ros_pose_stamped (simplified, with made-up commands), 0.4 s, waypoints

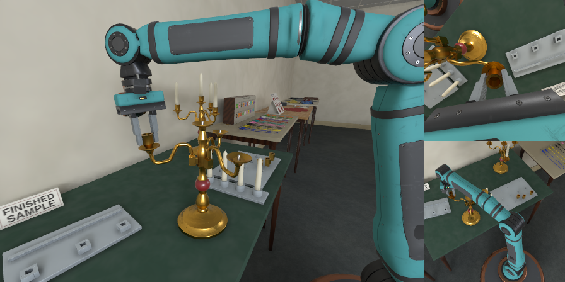R 565 446 271, -6 -8 -100, 0 100 -8, 32. Base. Camera 66 605 411, 77 -58 -28, -60 -80 1
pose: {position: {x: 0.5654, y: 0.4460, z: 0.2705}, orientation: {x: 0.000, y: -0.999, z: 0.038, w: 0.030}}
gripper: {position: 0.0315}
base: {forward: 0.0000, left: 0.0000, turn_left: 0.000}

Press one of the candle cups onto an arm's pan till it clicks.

pose: {position: {x: 0.5643, y: 0.4427, z: 0.2740}, orientation: {x: 0.000, y: -1.000, z: 0.017, w: 0.017}}
gripper: {position: 0.0000}
base: {forward: 0.0000, left: -0.0001, turn_left: 0.000}
